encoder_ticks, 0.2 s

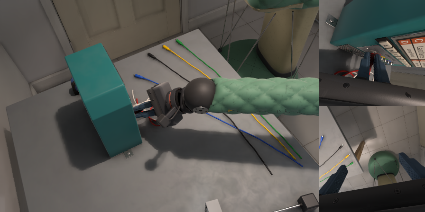R joints 111 24 -85 106 -68 97 -96, 639 60 293, 0 0 -100, 0 -100 0, 110. L joints 42 89 -46 114 96 -29 46, 744 522 86, 74 -42 -53, 10 -70 71, 10. Torso joints 474. Camera 773 1025 797, -10 -57 -81, -95 30 -9
3313,2325,1078,3254,1276,3153,954,110,2526,3057,1525,3344,3136,1721,2573,10,474

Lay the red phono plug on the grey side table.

3313,2325,1079,3255,1276,3153,955,110,2523,3065,1524,3352,3138,1729,2575,0,474
